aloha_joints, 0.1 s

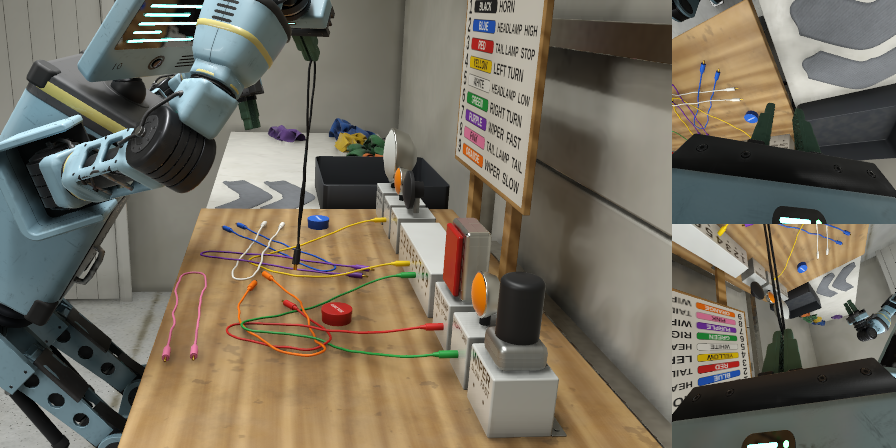R joints 140 48 -49 83 119 -96 -13, 498 -232 444, 29 72 -63, -93 37 -1, 3. L joints 148 87 -78 124 112 -105 13, 369 391 217, 22 -14 -97, 51 86 -1, 26. Torso joints 335. Base. Camera 454 -1464 519, 7 95 -30, 100 -7 3
[2.586, 1.511, -1.363, 2.164, 1.948, -1.832, 0.218, 0.24, 2.452, 0.839, -0.863, 1.450, 2.072, -1.674, -0.233, 0.02, 0.335, 0.000, 0.000, 0.000]

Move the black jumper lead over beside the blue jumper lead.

[2.585, 1.512, -1.364, 2.165, 1.948, -1.831, 0.218, 0.24, 2.455, 0.779, -0.891, 1.433, 2.040, -1.640, -0.218, 0.00, 0.336, 0.000, 0.000, 0.000]
